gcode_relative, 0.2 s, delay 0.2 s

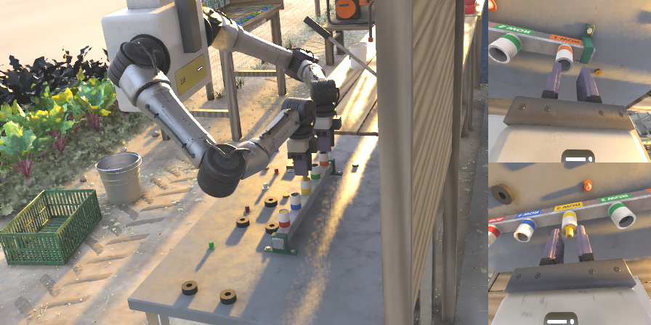R 424 -68 128, 0 0 -100, 5 100 0, 24. L 446 132 117, 0 0 -100, 5 100 0, 29. Camera 855 -1531 837, -35 85 -40, 94 33 -12

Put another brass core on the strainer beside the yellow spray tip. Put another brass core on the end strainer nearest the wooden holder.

T1 G91 G1 X-23.2 Y18.0 Z-23.8 A0.0 B0.0 C0.0 S34.9
T2 G91 G1 X17.9 Y26.4 Z-17.3 A0.0 B0.0 C0.0 S34.3
